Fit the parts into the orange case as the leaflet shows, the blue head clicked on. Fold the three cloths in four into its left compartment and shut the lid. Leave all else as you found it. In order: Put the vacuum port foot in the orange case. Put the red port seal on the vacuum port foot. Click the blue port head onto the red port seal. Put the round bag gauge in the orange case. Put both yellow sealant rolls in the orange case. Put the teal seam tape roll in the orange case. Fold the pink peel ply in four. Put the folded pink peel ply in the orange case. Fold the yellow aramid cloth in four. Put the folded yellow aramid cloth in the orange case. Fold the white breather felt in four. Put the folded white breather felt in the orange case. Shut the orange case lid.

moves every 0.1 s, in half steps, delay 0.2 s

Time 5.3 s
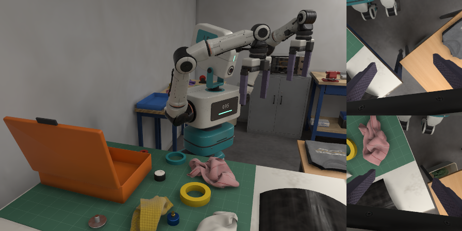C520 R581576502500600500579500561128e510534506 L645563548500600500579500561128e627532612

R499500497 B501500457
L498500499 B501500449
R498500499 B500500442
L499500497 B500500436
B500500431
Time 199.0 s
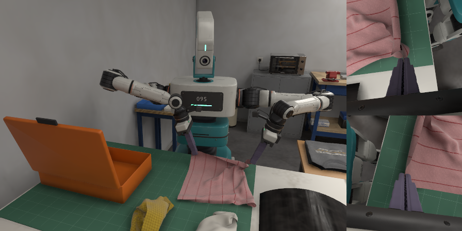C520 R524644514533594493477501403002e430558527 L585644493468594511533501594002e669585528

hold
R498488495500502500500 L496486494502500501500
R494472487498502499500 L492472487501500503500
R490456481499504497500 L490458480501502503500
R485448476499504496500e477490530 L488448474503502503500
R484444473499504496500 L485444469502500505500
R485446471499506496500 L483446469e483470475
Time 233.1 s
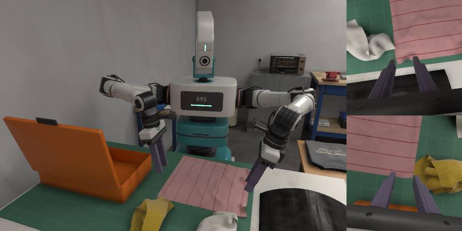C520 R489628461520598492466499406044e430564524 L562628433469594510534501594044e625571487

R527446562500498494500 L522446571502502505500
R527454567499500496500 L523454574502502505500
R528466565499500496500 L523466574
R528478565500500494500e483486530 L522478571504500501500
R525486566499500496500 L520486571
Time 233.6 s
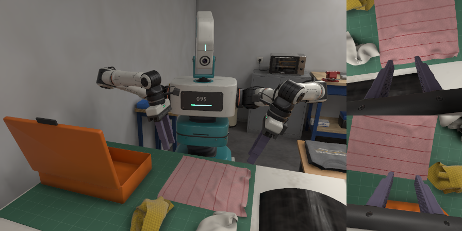C520 R496613478524597491467499406048e425557533 L568613452465593511534501594048e640566497

R526490571499500496503 L521488573502500501503
R529492574 L524492576e544506545
R529492574501500498500 L522494576
R525496562501500498500 L519496562
R517498542 L513498543
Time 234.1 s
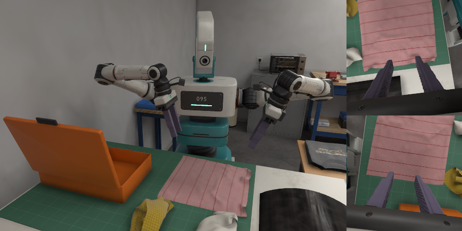C520 R503609497528596489466499406048e421554541 L574609472465593512533501594051e653567508

R508500520 L505500521
R502500505
R500500500501498498500
L500502500
hold
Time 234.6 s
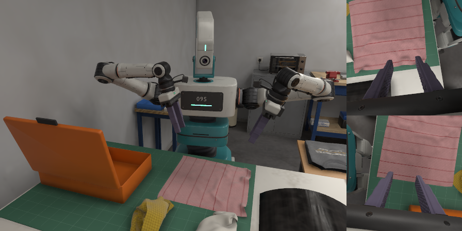C520 R507609505528595489466499406051e420553544 L577609480465593512534500594051e658569514

hold
hold
R503514510501500503497e506490500 L502514507499500496500
R505530521504500508494 L505528517497500490496
R508544532504502512500 L508544524494500487500
R509556539505500515490 L510554527493500483494
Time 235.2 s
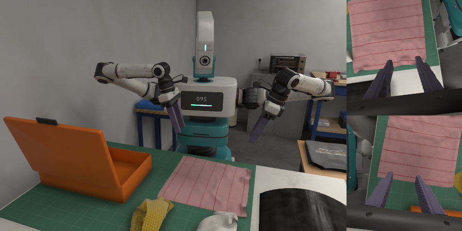C520 R507610505528595490467500406051e420552544 L577610480466593512534500594051e658569514

R511558540505500515500 L509558529494500481500
R511558542505500515497 L508558531494500481495
R513558543505500515500 L510558531494500481500
R513558543505500515496e548482466 L510556531493500483500e495496496
R511558540505500515500e555482464 L508556531493500483500
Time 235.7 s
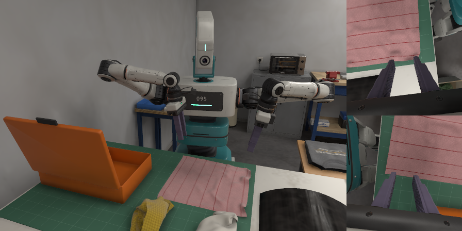C520 R510625516515599494466500406038e427549538 L579625488481598507534500594043e659571514

R509556539505500515500e558486461 L508554531493500483500
R508544532505500510500 L507544524495500485500
R507530522504500508500 L505530515497500490497
R502514511 L503514510499500496500
hold
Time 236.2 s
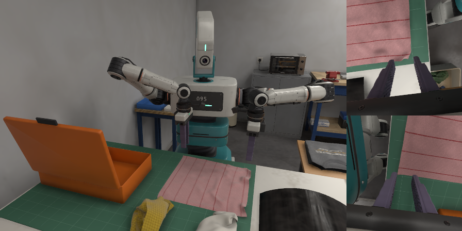C520 R513640526502600499466500406034e441545528 L582640496498600500534501594043e657570511

R500500500
hold
hold
hold
hold
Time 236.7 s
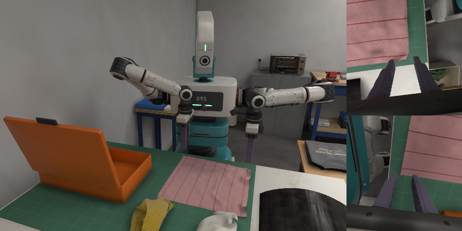C520 R513642528500600500466500406034e443545526 L582641497500600500534500594043e656570510

hold
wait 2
R500510500 L500510500
R500522500 L502522501
R501532503 L504534501
R501538503 L503540503500500500497
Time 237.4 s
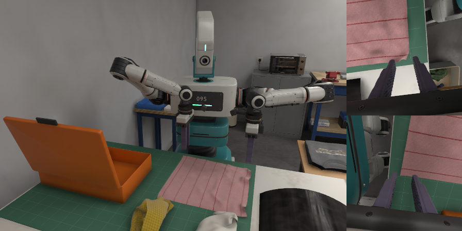C520 R513642528500600500466500406034e444545526 L582642497500600500534500594040e656571510

R499542502 L503544503
R499542502 L501542503
R499532502 L503532503
R500520500e515502495 L502522501
R500510500e511496500
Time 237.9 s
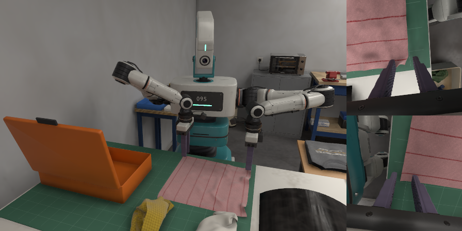C520 R513653528500600500466500406034e447550520 L583653498500600500534500594040e656575509

Re504500499 L500504500
R500500500 L500500500
hold
hold
hold
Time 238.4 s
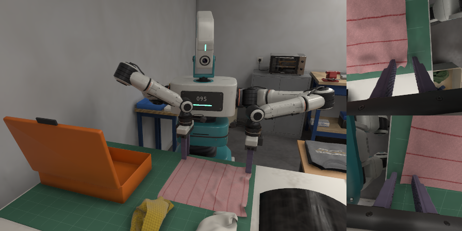C520 R513656528500600500466500406034e449550519 L583656498500600500534500594037e657577509

R500502500 L500500500
L500502500
R500504500499500502489 L500504500501500498489
hold
R500500500
hold
R500500500
